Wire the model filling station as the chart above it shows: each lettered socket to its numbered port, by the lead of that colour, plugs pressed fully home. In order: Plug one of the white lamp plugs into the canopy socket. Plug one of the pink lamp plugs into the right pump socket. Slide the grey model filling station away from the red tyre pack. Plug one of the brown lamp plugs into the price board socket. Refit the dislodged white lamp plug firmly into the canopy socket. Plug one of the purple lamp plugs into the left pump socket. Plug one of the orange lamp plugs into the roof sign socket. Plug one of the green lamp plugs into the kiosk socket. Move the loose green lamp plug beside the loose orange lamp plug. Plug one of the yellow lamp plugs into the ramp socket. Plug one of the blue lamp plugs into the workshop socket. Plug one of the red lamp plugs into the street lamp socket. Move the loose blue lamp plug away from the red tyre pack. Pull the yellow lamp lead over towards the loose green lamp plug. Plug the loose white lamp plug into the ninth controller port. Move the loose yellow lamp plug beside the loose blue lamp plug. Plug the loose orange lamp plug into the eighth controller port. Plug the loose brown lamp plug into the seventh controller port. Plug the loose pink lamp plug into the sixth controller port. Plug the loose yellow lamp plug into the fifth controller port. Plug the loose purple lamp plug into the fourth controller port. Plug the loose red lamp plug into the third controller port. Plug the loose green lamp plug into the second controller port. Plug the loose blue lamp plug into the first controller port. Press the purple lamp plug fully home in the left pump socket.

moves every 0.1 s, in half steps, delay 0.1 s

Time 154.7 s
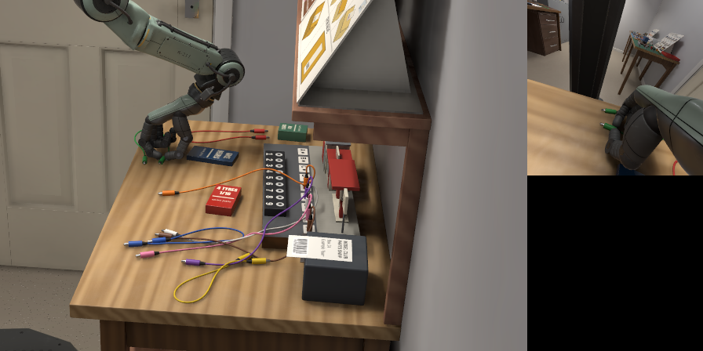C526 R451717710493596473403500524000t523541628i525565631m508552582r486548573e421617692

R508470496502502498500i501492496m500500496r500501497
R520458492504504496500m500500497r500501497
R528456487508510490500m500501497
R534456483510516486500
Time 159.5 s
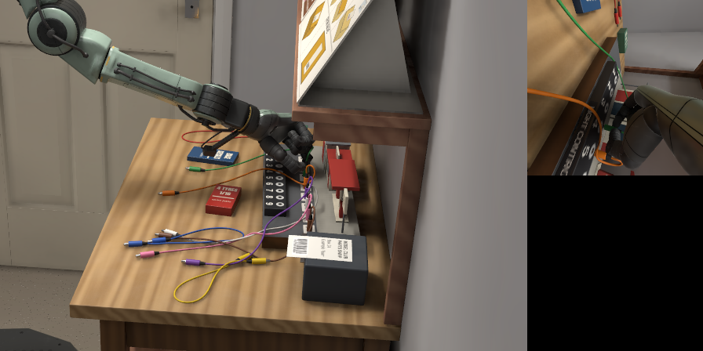C526 R533702679574558466541500591000t522542629i525565632m508554577r486551569e404627669

R496504498r500500499
R496506498i505479485m500500499
R498508498
hold
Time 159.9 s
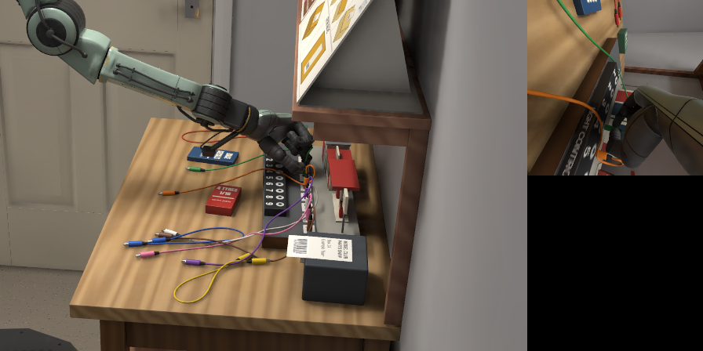C526 R533703679574558466541500591000t522543629i525565632m508554576r486551568e404627669

R496508498
hold
hold
R496510498
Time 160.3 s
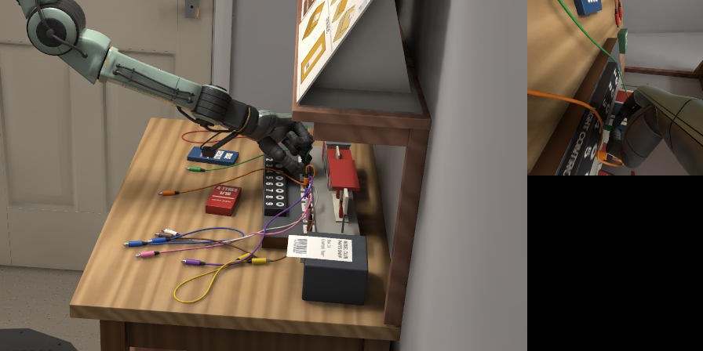C526 R533703679574558466541500591000t522543629i525565632m508554576r486551568e404627669

hold
R496512496
R496516496
R494518496
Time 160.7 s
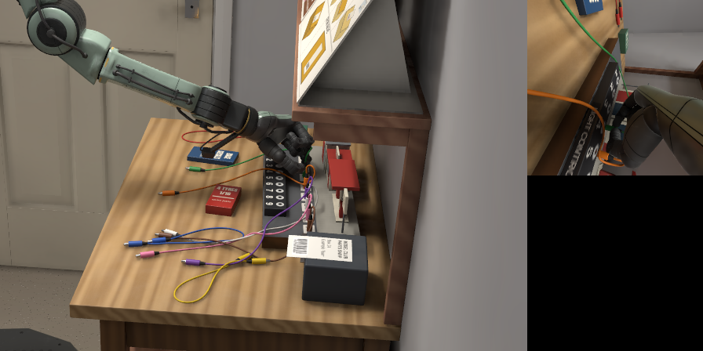C526 R533703679574558467541500591000t522543629i525566632m508554576r486551568e404627669

R494520496
R494520498
hold
R494512496
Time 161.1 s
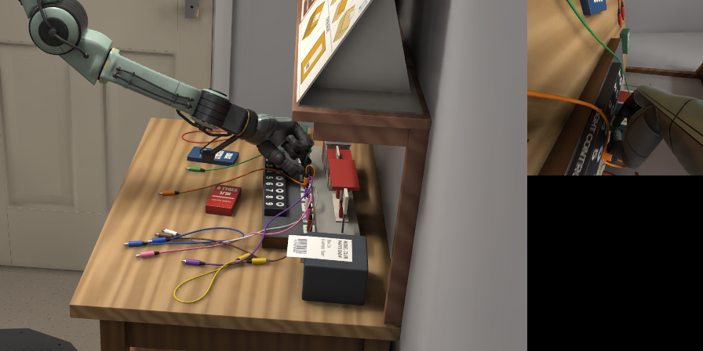C526 R533705679574558467541500591000t521543629i524566633m508554576r486551568e405627669

hold
hold
R496506498t503511495i503488493
R500502500500500500500t499500500i500499500
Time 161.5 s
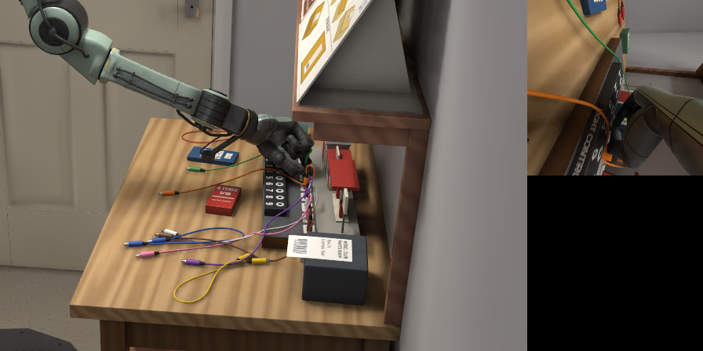C526 R533705679574558467541500591000t521543629i525566633m508554576r486551568e405627669

Rt499499500i499500500
R496502498i498501500
R496492500t500498500i499501500
R492486504i500501499
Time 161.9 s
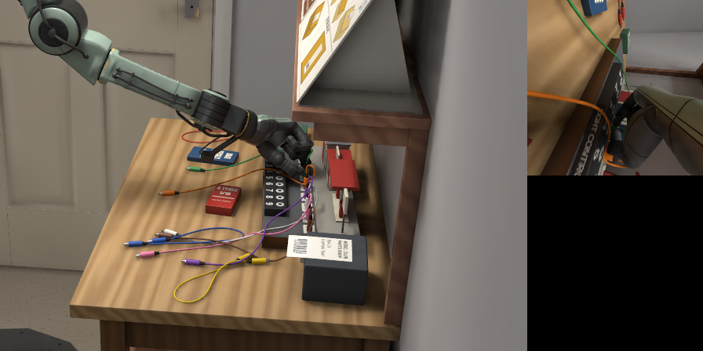C526 R532705679574558467541500591000t520542629i524567633m508554576r486551568e405627669

R486482506t500495500i499505499m500500501r500500501
R480478508t501492500i499510498m500499506r500498506
R476472512t502490501i499511498m500498509r500499506
R474470508502500500500t502489501i499511499m500499509r500499507
